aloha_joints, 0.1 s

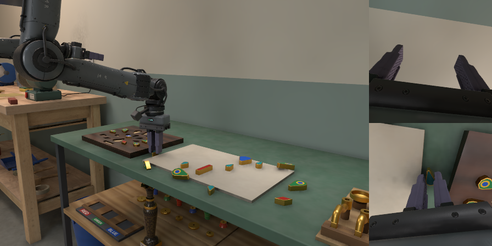R joints -17 1 6 98 -16 -81 -8, 319 -276 24, 0 -1 -100, -31 95 -1, 17. L joints -40 -6 6 135 -10 -15 -3, 414 246 339, 98 -3 -17, 4 100 4, 94. Torso joints 612. Base. Camera -305 -985 323, 72 66 -21, 68 -74 1
[-0.691, -0.105, 0.098, 2.357, -0.171, -0.264, -0.045, 1.00, -0.299, 0.025, 0.106, 1.706, -0.277, -1.405, -0.138, 0.18, 0.612, 0.000, 0.000, 0.000]

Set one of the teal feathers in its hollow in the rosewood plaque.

[-0.691, -0.105, 0.098, 2.357, -0.171, -0.264, -0.045, 1.00, -0.306, 0.007, 0.116, 1.762, -0.278, -1.454, -0.132, 0.00, 0.612, 0.000, 0.000, 0.000]
